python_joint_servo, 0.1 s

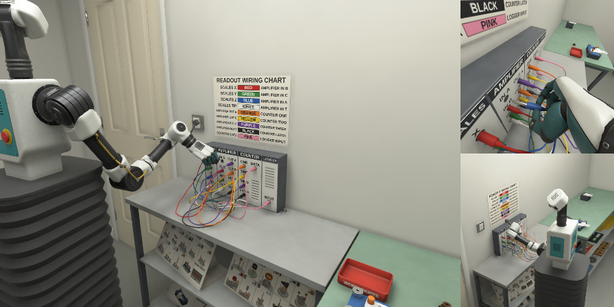R joints 25 2 89 -40 -92 100, 539 -363 193, 47 -8 -88, -17 -99 0, 2, tips 18 34 106, 19 58 108, 6 45 63, -10 43 57, -22 42 51. Torso joints 421. Base. Camera -533 -979 595, 86 42 -28, 43 -90 -2
arm.servo_j([0.445, 0.031, 1.546, -0.693, -1.605, 1.739])
arm.gripper.move(0.002)
arm.move_thumb(0.018, 0.034, 0.106)
arm.move_index(0.019, 0.058, 0.108)
arm.move_middle(0.006, 0.045, 0.063)
arm.move_ring(-0.010, 0.043, 0.057)
arm.move_little(-0.022, 0.042, 0.051)
torso.move(0.421)
base.move(0.000, 0.000, 0.000)

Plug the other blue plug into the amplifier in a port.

arm.servo_j([0.469, 0.029, 1.463, -0.704, -1.576, 1.799])
arm.gripper.move(0.000)
arm.move_thumb(0.018, 0.039, 0.104)
arm.move_index(0.019, 0.053, 0.106)
arm.move_middle(0.007, 0.045, 0.063)
arm.move_little(-0.021, 0.042, 0.051)
